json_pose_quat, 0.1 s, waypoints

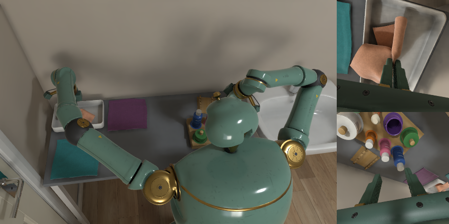R 409 -99 221, 32 26 -91, -64 77 0, 48. L 642 502 74, 1 0 -100, 99 -13 1, 4. Base. Camera -149 337 996, 58 -21 -79, -27 -96 6
{"right": {"position": [0.409, -0.099, 0.221], "rotation": [0.199, -0.334, 0.919, 0.070], "gripper": 0.048}, "left": {"position": [0.642, 0.502, 0.074], "rotation": [0.004, 0.751, 0.661, 0.005], "gripper": 0.004}, "base": [0.000, 0.000, 0.000]}

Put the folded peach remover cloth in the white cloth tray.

{"right": {"rotation": [0.202, -0.336, 0.917, 0.073]}, "left": {"position": [0.653, 0.501, 0.063], "rotation": [-0.002, 0.750, 0.661, 0.000], "gripper": 0.003}}
